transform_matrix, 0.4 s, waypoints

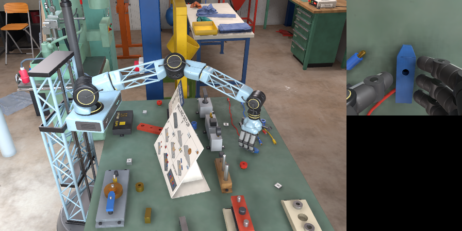R 960 4 32, 0 -1 -100, -51 -86 1, 35, tips 0 -30 176, 30 27 178, 0 28 178, -30 27 178. Base. Camera 765 -1430 1103, -13 84 -53, 99 14 -2
matrix: 0.857 -0.515 -0.001 0.960 -0.515 -0.857 -0.011 0.004 0.005 0.010 -1.000 0.032; gripper: 0.035; thumb: 0.000 -0.030 0.176; index: 0.030 0.027 0.178; middle: 0.000 0.028 0.178; ring: -0.030 0.027 0.178
base: 0.000 0.000 0.000

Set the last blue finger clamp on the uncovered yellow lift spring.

matrix: 0.857 -0.516 0.002 0.960 -0.516 -0.857 -0.011 0.004 0.007 0.009 -1.000 0.024; gripper: 0.024; thumb: 0.000 -0.026 0.176; index: 0.030 0.025 0.178; middle: 0.000 0.022 0.178; ring: -0.030 0.026 0.178
